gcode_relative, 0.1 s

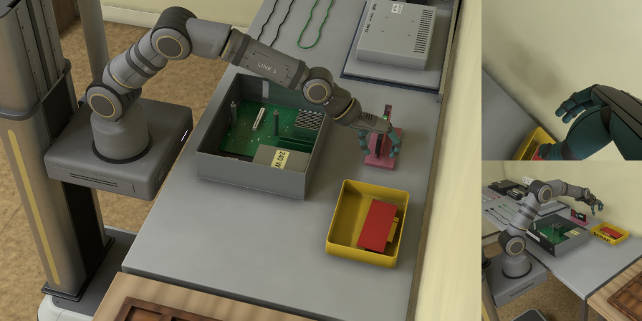R 678 34 135, 23 0 -97, 97 2 23, 42, tips 13 12 104, 18 66 105, 3 67 105. Base. Camera 747 -1154 1201, -23 69 -69, 95 30 -1

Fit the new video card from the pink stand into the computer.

G91 G1 X-1.0 Y23.4 Z0.4 A-0.3 B1.7 C0.2 S42.0
